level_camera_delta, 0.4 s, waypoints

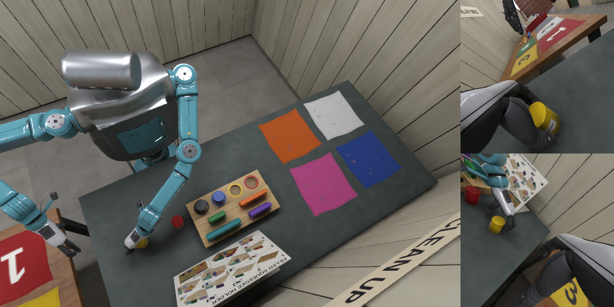R -552 1041 110, 1 100 0, 62 0 -78, 96, tips 15 -12 123, 21 106 124, 4 106 125. L -327 1164 115, -1 100 0, 69 1 73, 70, tips 15 -4 124, 21 -89 125, 4 -89 126. Base. Camera 2016, 5 91 42, 100 -6 0

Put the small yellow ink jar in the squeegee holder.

R500500500t500501501i500500500m500500500 L500506500500499499499t500500500i500500500m500500500 B500500500
